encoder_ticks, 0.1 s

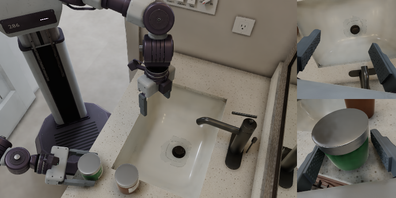R joints 73 23 -121 72 20 15 -100, 634 53 22, 34 89 -31, 93 -36 0, 85. L joints 117 -15 121 84 69 27 -137, 568 299 173, 0 0 -100, -35 94 0, 92. Torso joints 782. Camera 1038 75 854, -57 24 -79, 39 92 0
2875,2312,674,2863,2280,2219,911,85,3374,1879,3422,3007,2835,2360,487,92,782

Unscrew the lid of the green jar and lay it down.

2873,2309,675,2860,2279,2217,912,85,3374,1880,3422,3006,2835,2361,488,92,782
